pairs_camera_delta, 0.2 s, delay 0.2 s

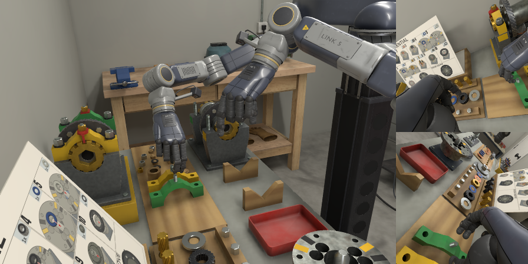R -61 85 833, -2 93 37, 33 36 -87, 38, tips 15 20 124, 23 74 126, 6 73 125, -10 40 66, -21 39 60. L 89 -17 696, 1 90 44, 79 -28 54, 57, tips 15 3 124, 15 -96 126, 6 -43 74, -10 -40 66, -21 -39 60. Base. Camera 505, -5 -92 -39

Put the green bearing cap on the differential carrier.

R: position x=+3 y=+15 z=-6 rotation rx=-0.1 ry=-1.4 rz=-0.3 grip=+1 thumb thumb_x=+0 thumb_y=+0 thumb_z=+0 index index_x=+0 index_y=+0 index_z=+0 middle middle_x=+0 middle_y=+0 middle_z=+0 ring ring_x=+0 ring_y=+0 ring_z=+0 little little_x=+0 little_y=+0 little_z=+0 | L: position x=-2 y=+3 z=-18 rotation rx=-3.6 ry=+0.2 rz=-2.5 grip=-1 thumb thumb_x=+0 thumb_y=+0 thumb_z=+0 index index_x=+0 index_y=-1 index_z=+0 middle middle_x=+0 middle_y=+0 middle_z=+0 ring ring_x=+0 ring_y=+0 ring_z=+0 little little_x=+0 little_y=+0 little_z=-1 | base forward=+0 left=+0 turn_left=+0.0
